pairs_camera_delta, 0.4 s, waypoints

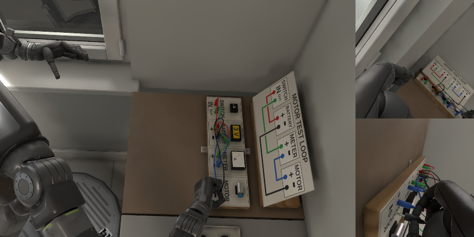R 139 226 1193, 79 3 62, -33 -83 46, 1, tips 17 34 106, 19 55 108, 7 45 62, -10 43 56, -22 42 51. L -353 -177 1253, 71 68 -17, -69 64 -35, 96, tips 15 12 123, 21 -106 124, 4 -106 125, -13 -107 122, -28 -104 102. Base. Camera 1202, 6 -50 -86

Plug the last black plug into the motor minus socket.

R: position x=+5 y=+4 z=+6 grip=-1 thumb thumb_x=+1 thumb_y=+7 thumb_z=-4 index index_x=+2 index_y=-7 index_z=-4 middle middle_x=+0 middle_y=+0 middle_z=+0 ring ring_x=+0 ring_y=+0 ring_z=+0 little little_x=+1 little_y=-1 little_z=+0 | L: position x=-1 y=+0 z=-1 rotation rx=-0.1 ry=+0.1 rz=+0.0
